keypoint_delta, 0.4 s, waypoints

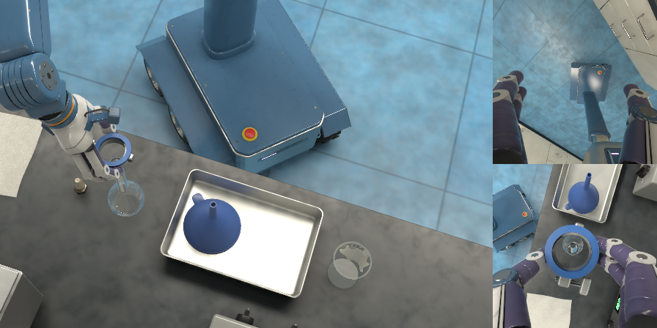R -163 1049 484, 39 92 -3, 2 -4 -100, 51, tips 0 -38 145, 12 29 146, -12 30 147. L 556 904 806, 0 100 0, -89 0 -46, 126, tips 0 75 145, 12 -74 147, -12 -74 147. Camera 1295, 6 91 41, 100 -6 0

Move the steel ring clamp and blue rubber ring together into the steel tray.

R644507476502503455462505490t500514498i500490498m500489498 L500500500500500501500500501
